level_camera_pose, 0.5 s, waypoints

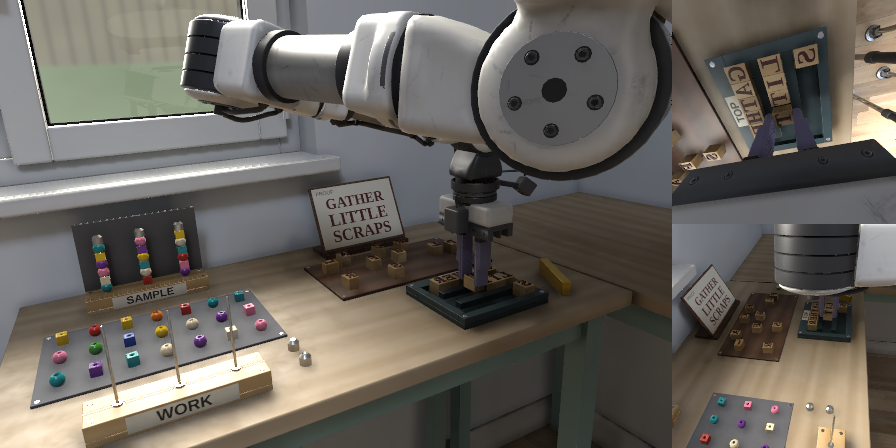R 197 297 709, 0 100 0, 44 0 -90, 25. Base. Camera 336, -2 27 96, 100 6 0
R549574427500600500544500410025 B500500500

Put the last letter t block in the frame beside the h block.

R550577428500600500543500410014 B499500500
